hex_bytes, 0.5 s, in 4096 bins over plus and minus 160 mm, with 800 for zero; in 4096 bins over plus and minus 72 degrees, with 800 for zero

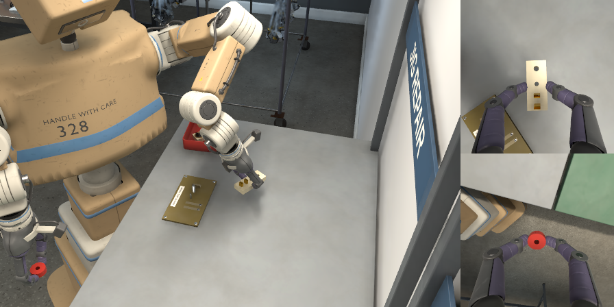R -391 767 555, -1 100 0, -6 0 -100, 23, tips 0 -21 146, 0 19 145. L 51 809 864, 32 91 28, 67 -1 -74, 27, tips 0 21 145, 0 -22 145. Base. Camera 1699, 0 64 77, 100 0 0

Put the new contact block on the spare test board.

7FC803801802803800F0180080E7FA8008008003BB3C365994C80151FE76800800800800800800800800800
